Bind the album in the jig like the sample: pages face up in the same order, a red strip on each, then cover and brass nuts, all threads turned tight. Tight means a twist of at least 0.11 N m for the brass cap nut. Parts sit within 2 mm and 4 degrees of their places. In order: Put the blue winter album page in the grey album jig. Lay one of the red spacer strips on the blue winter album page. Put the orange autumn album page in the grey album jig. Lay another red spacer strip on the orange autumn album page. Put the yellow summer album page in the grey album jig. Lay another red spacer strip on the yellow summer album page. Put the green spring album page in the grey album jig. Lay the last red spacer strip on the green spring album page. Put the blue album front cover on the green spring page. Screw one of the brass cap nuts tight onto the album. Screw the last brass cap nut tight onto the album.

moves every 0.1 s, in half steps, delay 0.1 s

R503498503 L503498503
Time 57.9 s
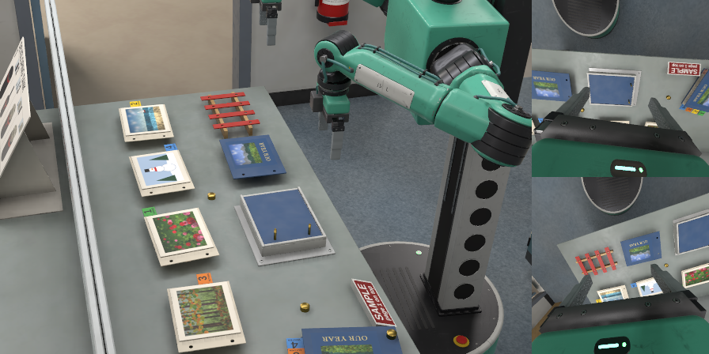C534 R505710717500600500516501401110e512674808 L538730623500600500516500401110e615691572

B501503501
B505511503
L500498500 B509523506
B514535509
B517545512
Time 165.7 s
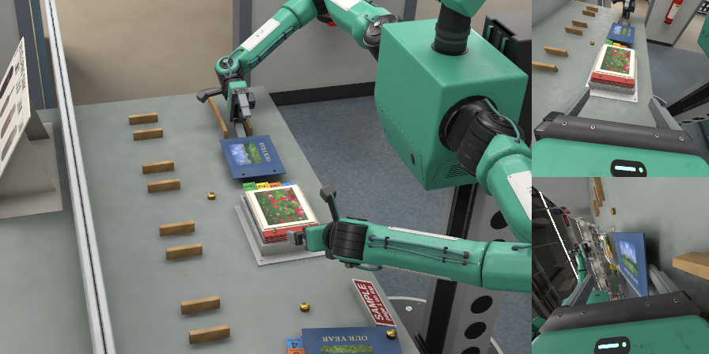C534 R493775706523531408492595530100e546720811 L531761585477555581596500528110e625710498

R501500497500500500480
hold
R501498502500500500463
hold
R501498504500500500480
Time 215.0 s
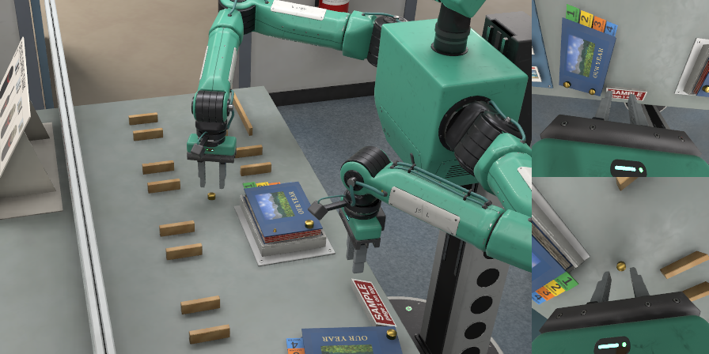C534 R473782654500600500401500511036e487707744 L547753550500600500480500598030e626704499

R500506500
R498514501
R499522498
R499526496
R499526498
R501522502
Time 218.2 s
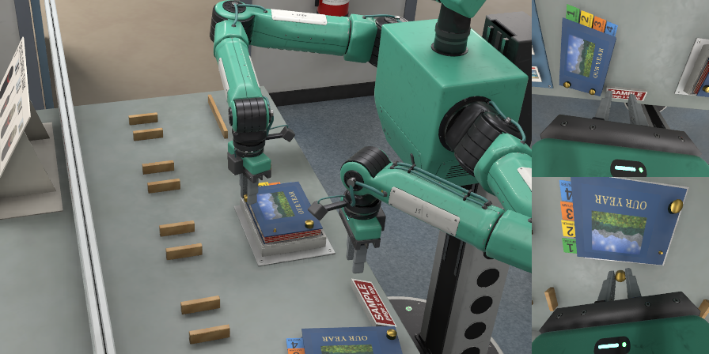C534 R497767618500600500561500421019e484702713 L547753550500600500480500598030e626704499

R555494426498410501500e512504419
R545498442498426501500e513502434
R532500459498448501500
R521502476498466501500
R509502490500482500500
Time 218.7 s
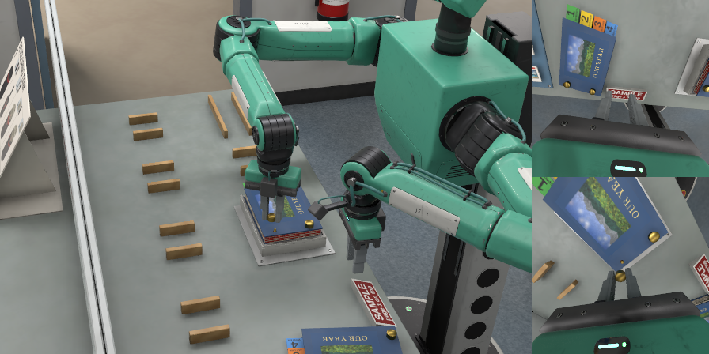C534 R509767601500600500597500476019e487703693 L547753549500600500480500598030e626704499

R504502499500494500500
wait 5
R501498504
hold
hold
hold
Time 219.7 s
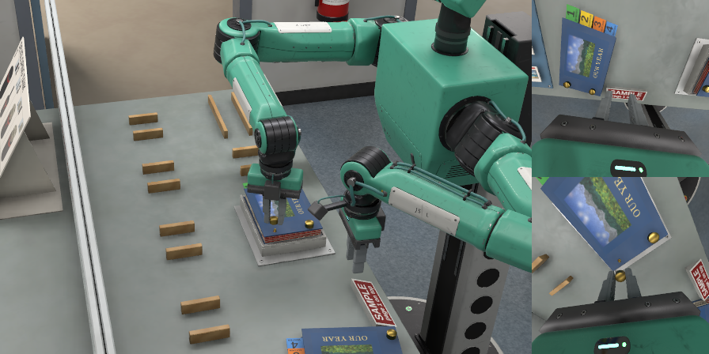C534 R509767600500600500598500481019e488703691 L547753550500600500480500598030e626704499

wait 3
R503506508
R505514513
R504524518
R505528520
R505526513
R503520508
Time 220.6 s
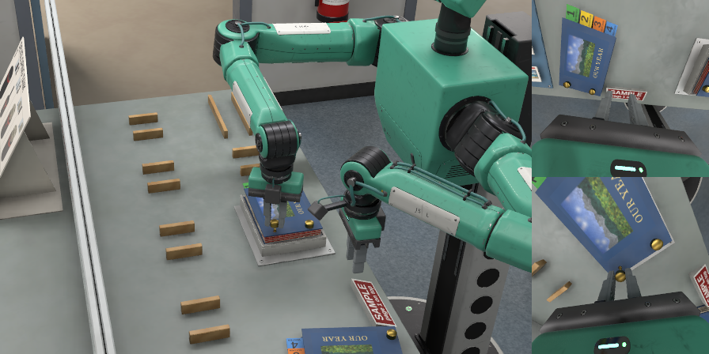C534 R510772603500600500598500481019e487706693 L547753550500600500480500598030e626704499

R501512504
R501508504
hold
hold
hold
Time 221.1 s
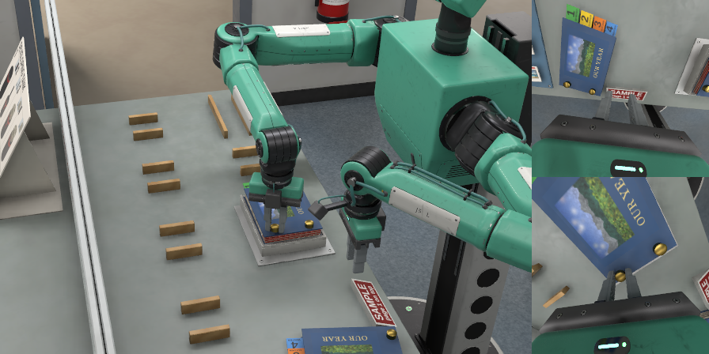C534 R510775604500600500598500481019e487708694 L547753550500600500480500598030e626704499

R501502502500548500500
R501502502500594500500
R501502502500614500500
R501502502500618500500
R501502502502618499500
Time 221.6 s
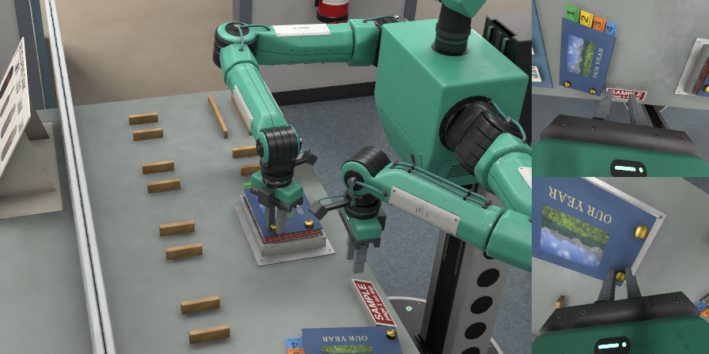C534 R511775603500600499559500419019e487707693 L547753550500600500480500598030e626704499

R499502504502618499500e501492497
R499502504500618500500
R499502504500618500500
R499502504502618499500
R499502504502618499500
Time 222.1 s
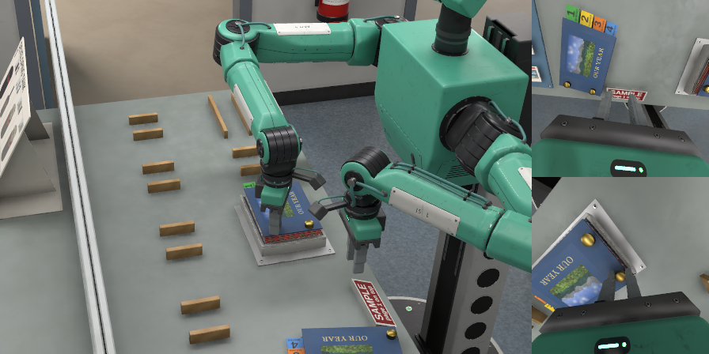C534 R511775603500600500458500409019e487705693 L547753549500600500480500598030e626704499

R499502504502618499500
R499502504502618499500
R500502506502618499500e502490495
R500502506502618499500
R500502506502616499500
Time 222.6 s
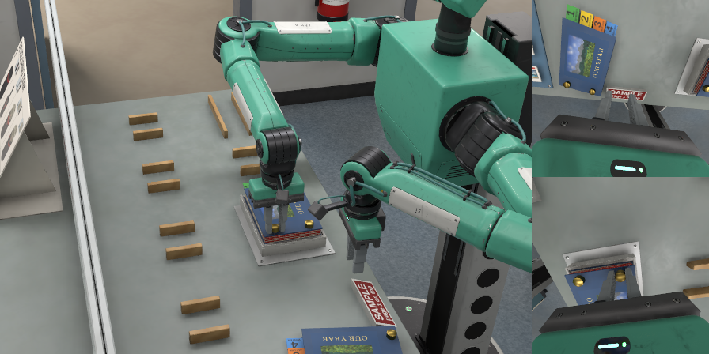C534 R510775603500600499402500482019e487704693 L547753549500600500480500598030e626704499

R500502506502616499500
R500502506502618499500
R500502506502618499500
R502502506502618499500
R502502506502618499500
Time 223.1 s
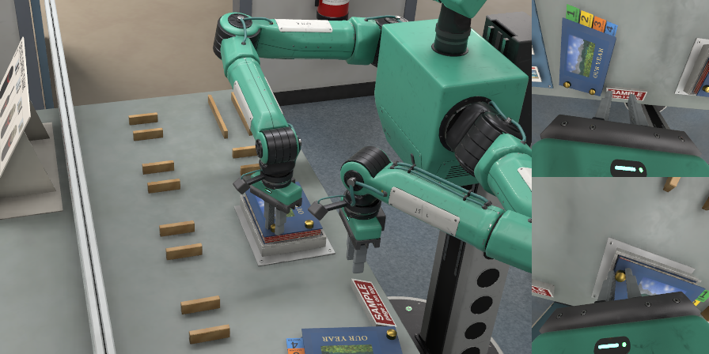C534 R510775603500600499445500583019e488701692 L547753550500600500480500598030e626704499

R502502506502618499500
R502502506502618499500e503484497
R502502506502618499500
R502502506502616499500
R502502506502616499500
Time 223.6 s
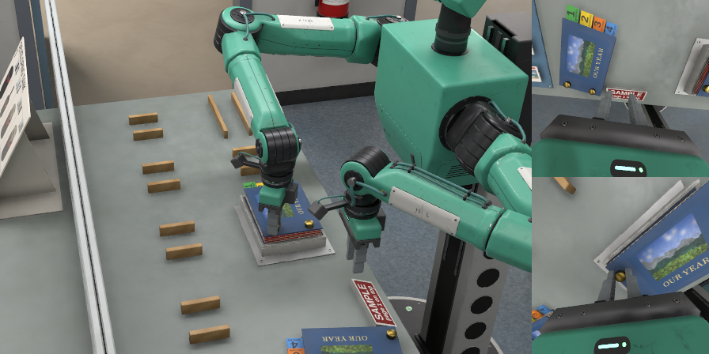C534 R510775603499600499546501589019e489697692 L547753550500600500480500598030e626704499

R502502506501610497500
R501502504501572497500
R501502504
hold
hold
